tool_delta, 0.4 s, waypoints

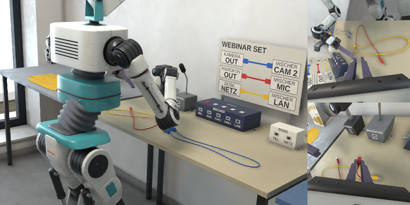R 53 569 2002, -15 72 67, 84 46 -30, 15. L -86 492 2074, 56 65 -52, -69 71 14, 18. Base. Camera 641, 1 27 96, 100 -4 0

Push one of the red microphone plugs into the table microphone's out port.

R525508522467505506485 L498509478500500500500 B500500500
